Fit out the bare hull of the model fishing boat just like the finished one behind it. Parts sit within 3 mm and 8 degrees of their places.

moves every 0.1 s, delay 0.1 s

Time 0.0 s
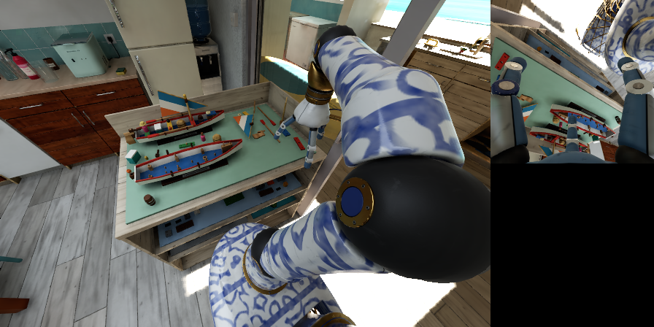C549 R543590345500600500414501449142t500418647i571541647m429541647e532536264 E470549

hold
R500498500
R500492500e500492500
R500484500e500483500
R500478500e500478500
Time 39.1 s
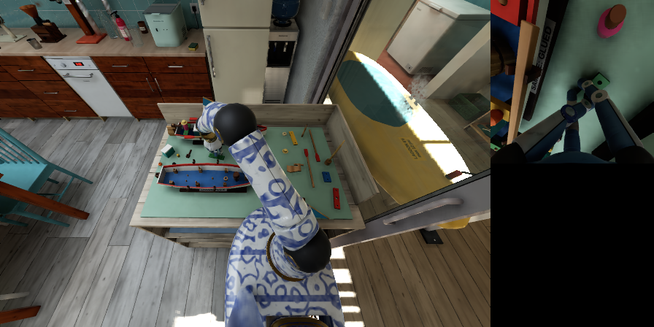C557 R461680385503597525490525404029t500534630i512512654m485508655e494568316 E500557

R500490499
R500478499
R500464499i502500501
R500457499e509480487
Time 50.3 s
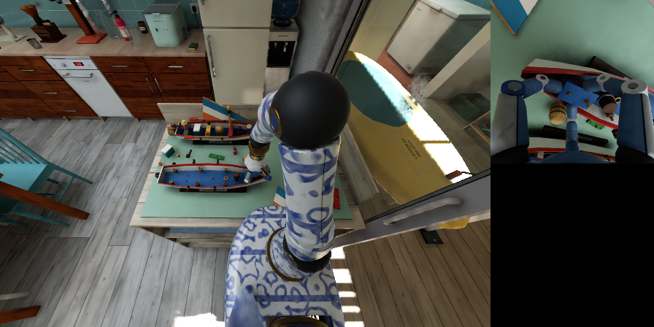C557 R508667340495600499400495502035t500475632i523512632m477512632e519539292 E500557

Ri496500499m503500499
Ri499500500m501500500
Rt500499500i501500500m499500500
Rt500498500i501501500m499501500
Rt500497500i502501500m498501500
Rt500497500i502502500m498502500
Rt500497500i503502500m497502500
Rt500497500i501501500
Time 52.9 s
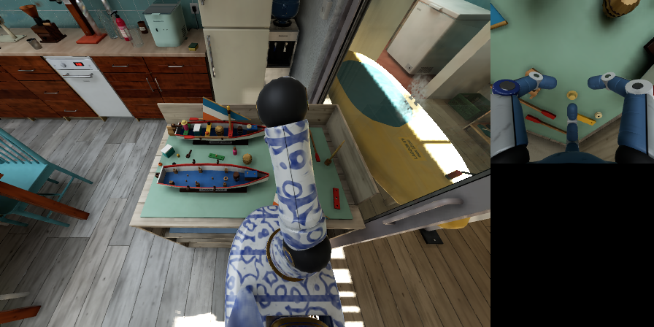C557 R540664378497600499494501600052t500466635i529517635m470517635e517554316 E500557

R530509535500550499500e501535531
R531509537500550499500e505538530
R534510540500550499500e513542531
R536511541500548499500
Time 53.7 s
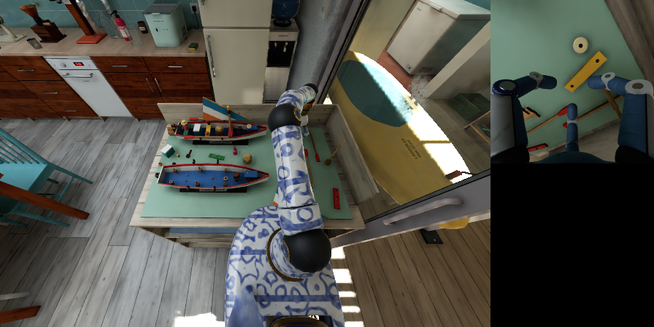C557 R567672410500600499597500525052t500466635i529517635m470517635e530588341 E500557

R504509506502504500500
R501502502
hold
hold
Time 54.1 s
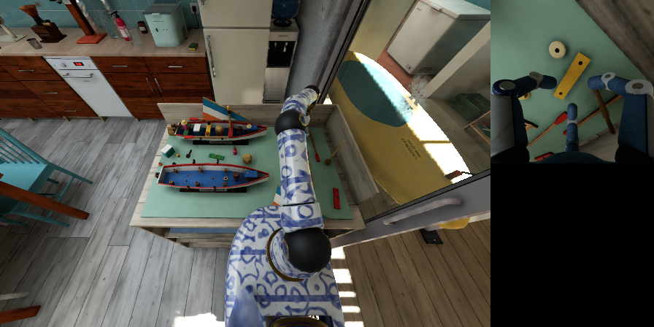C557 R570677414499600501599501514052t500466635i529517635m470517635e534594343 E500557

hold
R501510499500501499500t500502499m501499500
R502520499t500504498i496498498m504497498
R501523500t500502498i498499498m502499498
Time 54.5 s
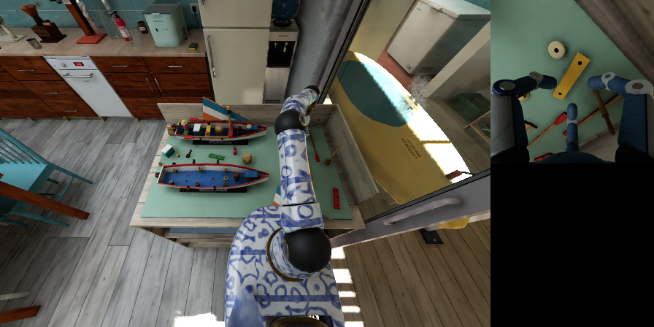C557 R571678414500600501599500514052t500466635i529517635m471517635e534594344 E500557

R501520500t500501500i499499500m501499500
R500512499t500502499i497498499m503498499
R500504500t500505498i494496497m506497497
Ri493496497m507496497
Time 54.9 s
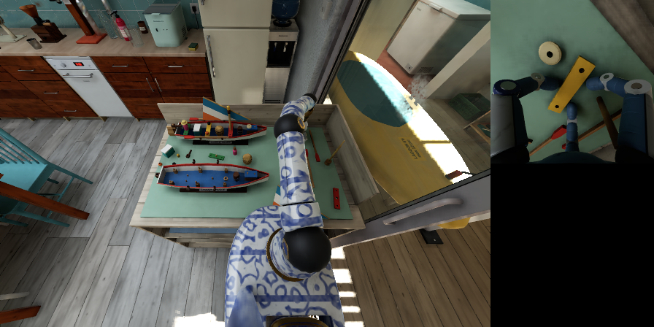C557 R571686413500600501599500514046t500469633i527516634m473515634e534598344 E500557

Rt500498500i502501500m498501499
hold
hold
R500500500
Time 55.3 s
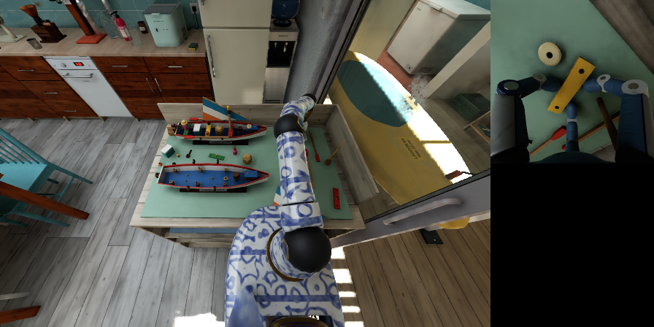C557 R571686413500600501599500514041t500470632i524514632m475514632e534599344 E500557

R500501500
hold
hold
hold
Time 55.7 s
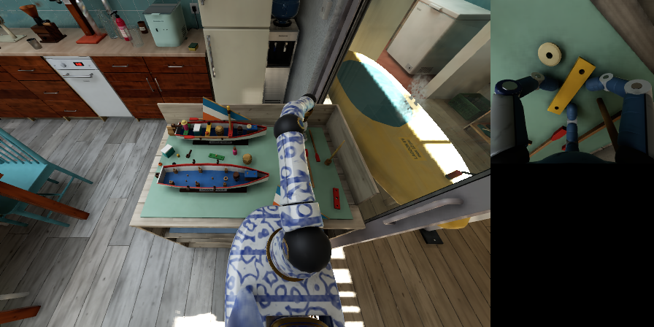C557 R571687413500600501599500514046t500469632i527515633m473515632e534599344 E500557

hold
R500501500
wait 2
Rt500501500i497499500m502499500
Rt500504500i496498500m504498500
hold
Rt500504500i496497500m504498500
Rt500505500i496497500m504498500
Ri496497500m504498500
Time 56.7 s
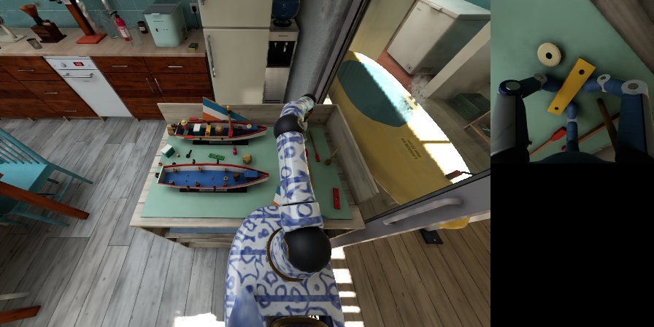C557 R571687413500600501599500514038t500473632i523513633m477513632e534599345 E500557

Rt500499500i496498500m504498500
R500501499i501500500m504497500
Rm504497500
R500501500m504497500
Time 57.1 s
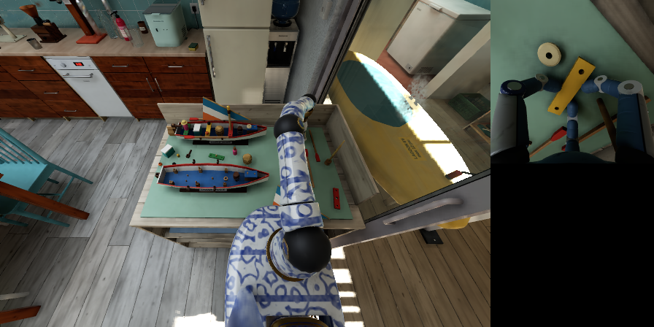C557 R571687413500600501599500514032t500473633i520512633m481512632e534599344 E500557

Ri501501500m504497500
Rt500503499i498499499m501499499
Rt500504499i495498498m502499498
hold
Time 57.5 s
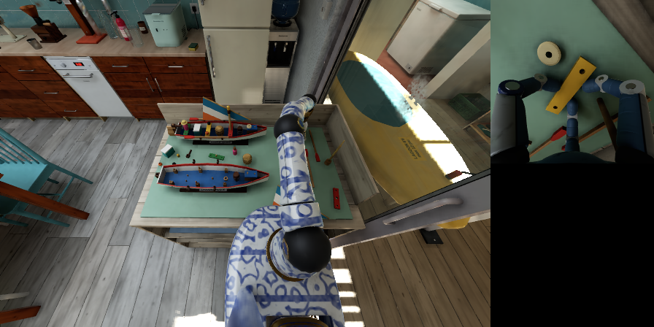C557 R571687413500600501599500514031t500473632i521512632m483510632e534599345 E500557

Rt500504499m502498499
Ri499498500
hold
R500499500m501497499
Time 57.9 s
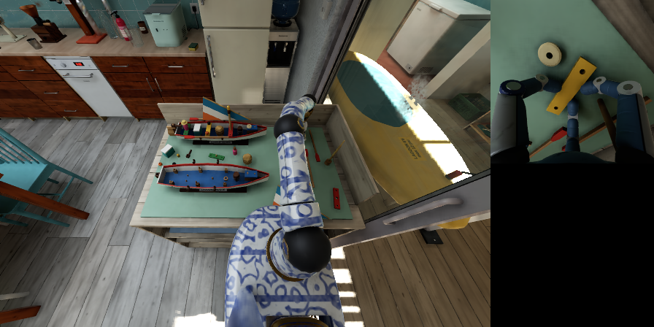C557 R571687413500600501599500514028t500474632i518511631m484511632e534599345 E500557

R496492498
R490484494
R473480485
R457481475500501500500
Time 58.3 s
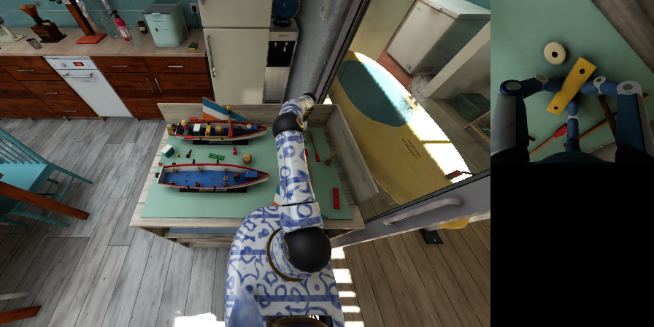C557 R569684412500600501599500514028t500474632i518511632m484511632e532595343 E500557

R445482468
R440483465499502500500e449465471
R438483464e451469467
R438483465499502500500e456472464
